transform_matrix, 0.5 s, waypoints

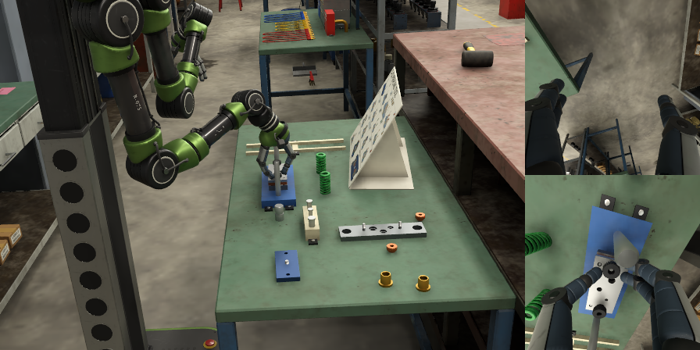R 423 85 81, 0 0 -100, -94 -34 0, 25, tips 0 -23 145, 12 20 147, -12 18 147. L 101 619 254, -6 15 -99, -91 39 12, 126, tips 0 75 145, 12 -74 147, -12 -74 147. Base. Camera 452 -1563 822, -4 91 -41, 100 1 -6
right matrix: 0.338 -0.941 0.003 0.423 -0.941 -0.338 -0.002 0.085 0.003 -0.002 -1.000 0.081; gripper: 0.025; thumb: 0.000 -0.023 0.145; index: 0.012 0.020 0.147; middle: -0.012 0.018 0.147
left matrix: -0.402 -0.914 -0.064 0.101 -0.909 0.389 0.148 0.619 -0.111 0.118 -0.987 0.254; gripper: 0.126; thumb: 0.000 0.075 0.145; index: 0.012 -0.074 0.147; middle: -0.012 -0.074 0.147
base: 0.000 0.000 0.000

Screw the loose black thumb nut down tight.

right gripper: 0.019; thumb: 0.000 -0.024 0.145; index: 0.012 0.009 0.147; middle: -0.012 0.014 0.146
left matrix: -0.402 -0.914 -0.064 0.101 -0.909 0.389 0.148 0.620 -0.110 0.118 -0.987 0.254
base: 0.000 0.000 -0.001
